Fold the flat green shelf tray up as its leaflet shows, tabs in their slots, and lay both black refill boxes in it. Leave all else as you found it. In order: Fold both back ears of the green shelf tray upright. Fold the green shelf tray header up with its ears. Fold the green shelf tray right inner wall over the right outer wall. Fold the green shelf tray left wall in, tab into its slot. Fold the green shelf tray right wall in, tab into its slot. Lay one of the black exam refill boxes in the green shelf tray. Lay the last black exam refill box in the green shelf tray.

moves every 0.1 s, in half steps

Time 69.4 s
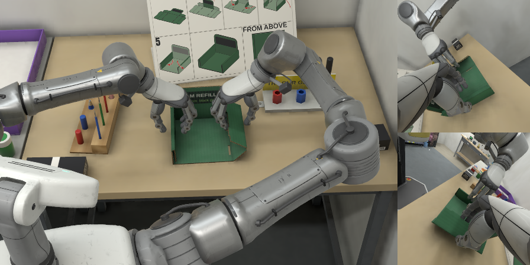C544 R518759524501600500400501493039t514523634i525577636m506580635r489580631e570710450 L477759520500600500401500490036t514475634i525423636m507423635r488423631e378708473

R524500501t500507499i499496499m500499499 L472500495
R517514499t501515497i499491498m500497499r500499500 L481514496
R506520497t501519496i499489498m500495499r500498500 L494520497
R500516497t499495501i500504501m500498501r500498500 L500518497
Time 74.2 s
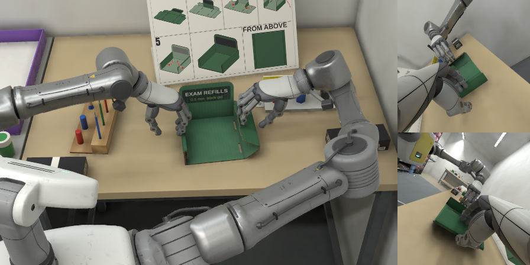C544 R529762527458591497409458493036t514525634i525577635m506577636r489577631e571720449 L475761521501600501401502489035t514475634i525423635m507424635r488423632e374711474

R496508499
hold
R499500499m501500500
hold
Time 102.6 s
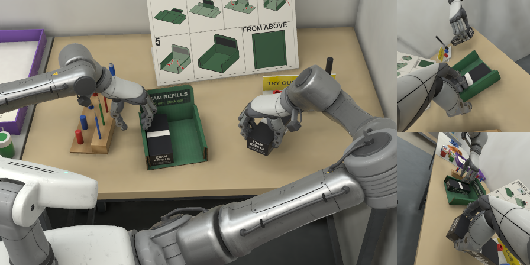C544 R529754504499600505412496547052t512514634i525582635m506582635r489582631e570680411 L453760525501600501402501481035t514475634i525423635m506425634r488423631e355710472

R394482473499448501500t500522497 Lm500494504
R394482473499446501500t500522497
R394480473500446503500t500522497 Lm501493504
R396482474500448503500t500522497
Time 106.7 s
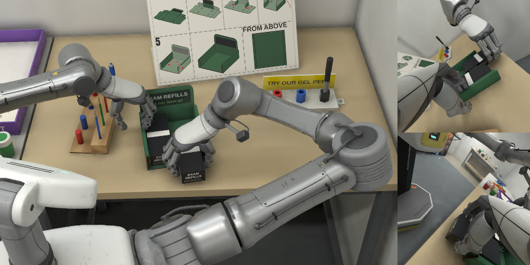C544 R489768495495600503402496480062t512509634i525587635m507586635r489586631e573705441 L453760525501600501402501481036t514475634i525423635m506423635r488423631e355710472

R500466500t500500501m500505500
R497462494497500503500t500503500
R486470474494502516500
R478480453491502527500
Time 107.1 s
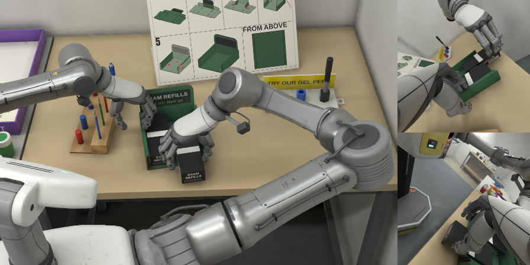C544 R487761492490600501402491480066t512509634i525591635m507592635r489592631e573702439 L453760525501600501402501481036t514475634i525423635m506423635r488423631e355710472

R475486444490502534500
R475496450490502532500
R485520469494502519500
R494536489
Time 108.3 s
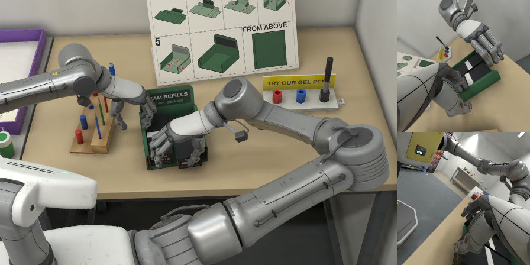C544 R479765498470595494406470483066t512510634i525591635m507591635r489592631e572710445 L453760525501600501402501481036t514475634i525423635m507423635r488423631e355710472

R494498530
R496500519
R497498509 Lm500491504
R497498500
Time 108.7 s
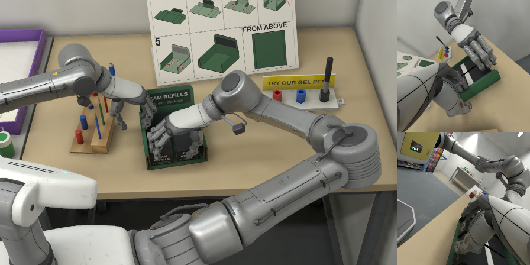C544 R479765503470595494406470483066t512510634i525591635m507591635r489592631e570712449 L453760525501600501402501481036t514475634i525423635m507423635r488423631e355710472

R500494492
R501488484
R502474477
R503464476
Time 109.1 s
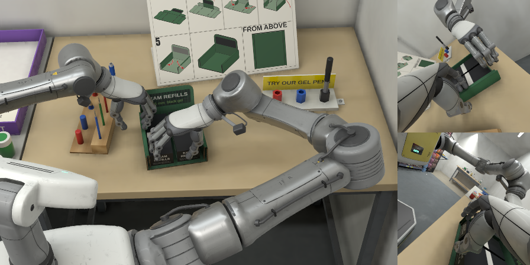C544 R479762500470595495406470483066t512510634i525591635m507591635r489592631e571710447 L453760525501600501402501481036t514475634i525423635m507423635r488423631e355710472

R502474483
hold
hold
R499496499 L500510497t500501500i500499500m500491504r500499500
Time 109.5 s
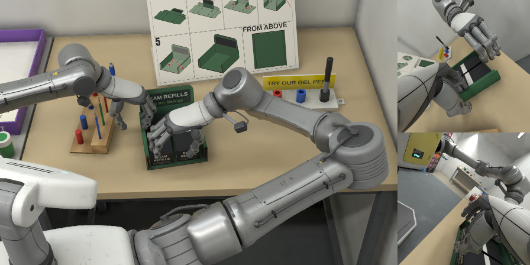C544 R479759498470595495406470483066t512510634i525591635m507591635r489592631e572708445 L453760525501600501402501481036t514475634i525423635m507423635r488423631e355710472

R499474499t499497500i500504500m500504500r500504500 L500488497t499504500i500496500m500486503r500496500
R500448497t499493500i500507500m500507500r500507500 L500462494t499507500i500492500m500482503r500492500
R512428484t498490500i500510500m500510500r500510500 L499430480t498510500i500490500m500489499r500490500
R523418467t498489500i500511500m500511500r500510500 L500408462t498511500i500489500m500497497r500489500
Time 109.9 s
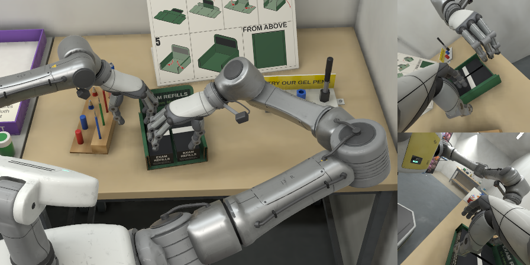C544 R481750498470595494406470483079t511504634i525598635m507598635r489599631e572703442 L453753524500600500402500481054t513482634i525416635m507407638r488415631e355706472

R535420451t498489500i500511500m500511500r500510500 L501410443t498511500i500489500m500498497r500489500e490442488
R543434445t498490499m500511500r500509500 L502420436t498511500i500489500m500495499r500489500
R538452453i500504500r500507500 L502440445t498511500i500489500m500491500r500489500
R526468469499500501500i500503499 L503460462t498511500i500489500m500490500r500489500
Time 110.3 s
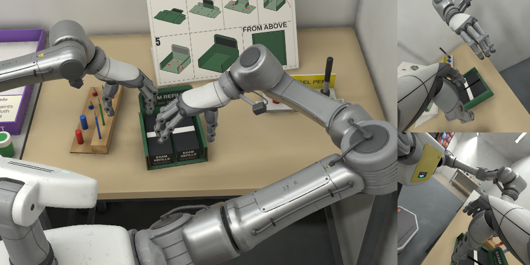C544 R489735487470595495406470483104t509491633i525610635m507612635r489611631e573690426 L454736512500600501402500481078t511496634i525402636m507402636r488401632e352695468

R514486485r500502500 L499482483t498511500i500490500m500489500r500489500
R504496496 Lt498510499i500491500m500489500r500490500
Ri500501500 Lt499507499r500493500
L498498496i500496499
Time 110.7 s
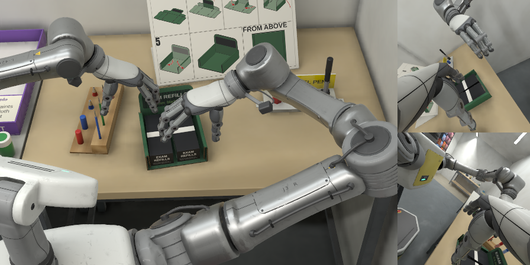C544 R491734486470595494406469483104t509490633i525612634m507613635r489613631e573688423 L454734510500600500402500481104t509509633i525389635m507389636r488388632e351693468

hold
hold
R498498496
hold
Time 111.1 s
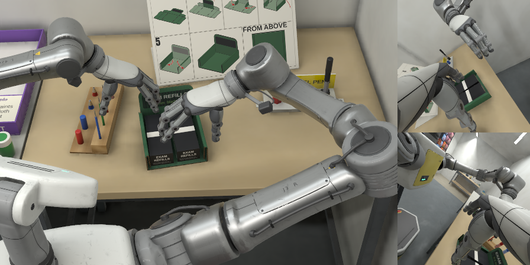C544 R491733486470595494406469483104t509490633i525612635m507613635r489613631e573688423 L454734510500600500402500481104t509510633i525387635m507388636r488387632e351693468

R498498496
hold
hold
hold
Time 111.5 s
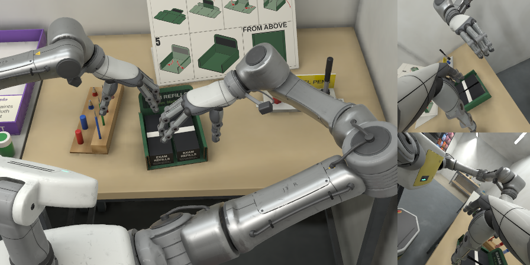C544 R491733485470595494406469483104t509490633i525612635m507613635r489613631e572687423 L454734510500600500402500481104t509510633i525387635m507388636r488387632e351693468

hold
hold
hold
hold
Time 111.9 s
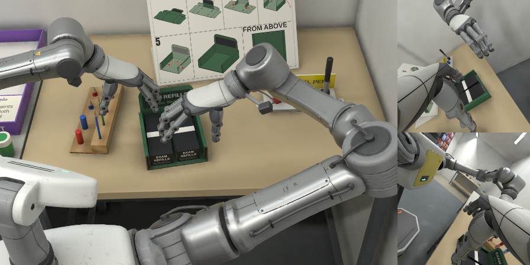C544 R491733485470595494406469483104t509490633i525612635m507613635r489613631e572687423 L454734510500600500402500481104t509510633i525387635m507388636r488387632e351693468

done
